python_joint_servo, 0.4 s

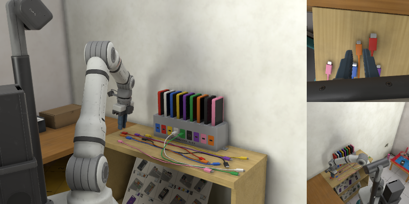R joints -53 26 95 11 56 -74, 371 466 53, -8 15 -99, 86 51 1, 18. Torso joints 316. Camera -184 -921 532, 45 86 -24, 88 -47 -4
arm.servo_j([-0.919, 0.447, 1.664, 0.191, 0.970, -1.296])
arm.gripper.move(0.018)
torso.move(0.316)

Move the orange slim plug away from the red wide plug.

arm.servo_j([-0.917, 0.463, 1.692, 0.194, 0.920, -1.264])
